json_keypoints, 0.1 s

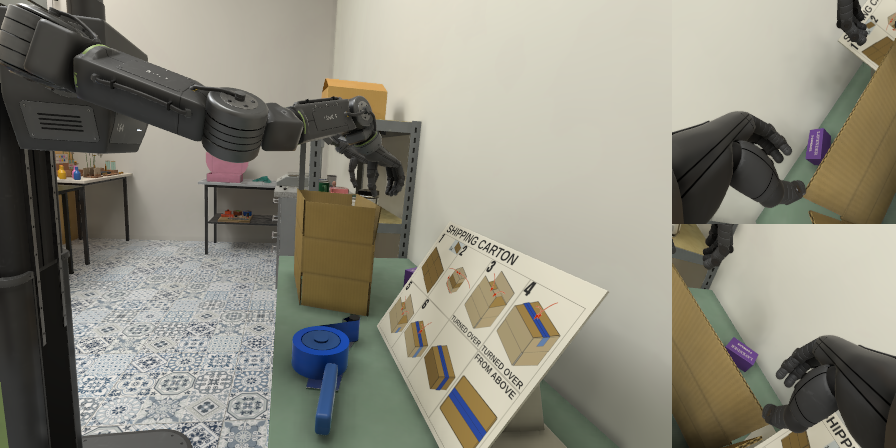R 697 -46 1077, 8 3 -100, 94 34 9, 30, tips 13 18 104, 18 61 105, 3 60 105, -10 61 102, -23 62 92. L 707 166 1076, 8 -4 -100, -91 41 -9, 30, tips 13 -18 105, 18 -61 105, 3 -61 105, -10 -61 102, -23 -62 92. Base. Camera 404 -885 1165, 21 96 -20, 98 -20 6
{"right": {"points": [686.7, -48.7, 1196.5, 673.1, -54.1, 1074.8, 719.9, -37.3, 1079.0], "thumb": [13.2, 18.1, 104.1], "index": [18.0, 61.1, 105.4], "middle": [3.4, 60.2, 105.4], "ring": [-10.2, 61.2, 101.9], "little": [-23.1, 62.3, 92.0]}, "left": {"points": [697.4, 171.6, 1195.0, 684.1, 176.7, 1073.3, 729.6, 156.1, 1077.7], "thumb": [12.7, -18.0, 104.6], "index": [17.8, -60.8, 104.8], "middle": [3.4, -60.6, 105.1], "ring": [-10.2, -60.8, 102.1], "little": [-23.4, -62.3, 92.1]}, "base": [0.0, 0.0, 0.000]}

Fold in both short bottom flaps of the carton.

{"right": {"points": [687.5, -48.6, 1201.1, 673.8, -54.0, 1079.4, 720.5, -37.3, 1083.6], "thumb": [13.1, 18.2, 104.1], "index": [17.9, 60.9, 105.1], "middle": [3.5, 60.4, 105.5], "ring": [-10.2, 61.3, 101.9]}, "left": {"points": [697.7, 171.0, 1199.4, 684.2, 176.1, 1077.6, 729.5, 155.5, 1082.0], "thumb": [12.6, -18.2, 104.6], "index": [17.7, -61.4, 105.7], "middle": [4.2, -59.8, 104.6], "ring": [-10.2, -60.4, 102.2], "little": [-23.6, -61.7, 91.8]}, "base": [-0.1, 0.1, 0.001]}
